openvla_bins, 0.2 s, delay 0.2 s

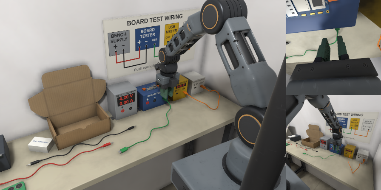R 109 -6 1049, -1 85 52, 82 -29 49, 21. Base. Camera 623, 0 -86 -51

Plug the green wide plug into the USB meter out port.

112 139 107 128 99 110 58 128 128 128
